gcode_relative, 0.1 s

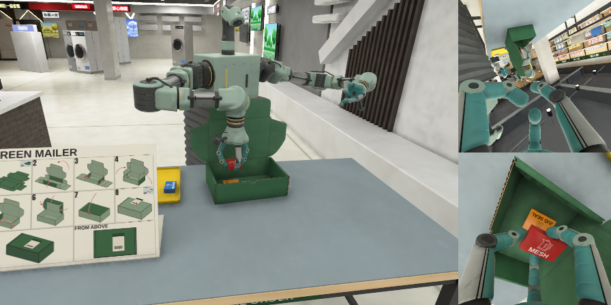R 422 -271 106, 0 0 -100, -92 40 0, 42, tips 0 -25 145, 27 15 145, -28 15 145. L 460 330 274, 14 -96 -23, 97 18 -16, 9, tips 0 0 147, 16 -10 108, -17 -9 108. Base. Camera 1152 -873 553, -72 57 -39, 61 79 2

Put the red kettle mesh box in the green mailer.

T1 G91 G1 X-0.1 Y-0.4 Z-16.8 A0.0 B0.0 C0.0 S27.4
